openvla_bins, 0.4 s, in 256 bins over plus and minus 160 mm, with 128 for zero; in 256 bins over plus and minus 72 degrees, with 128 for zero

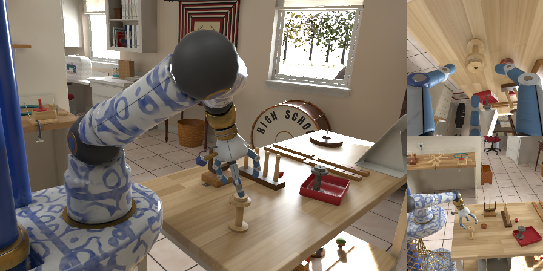R 101 129 869, 27 87 41, 6 -45 89, 82, tips 0 -49 146, 42 25 146, -43 25 146. Base. Camera 518, 4 -96 -29

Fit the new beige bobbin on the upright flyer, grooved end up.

126 158 140 128 127 128 131 128 130 128 126 127 128 130 127 128 128 128 128
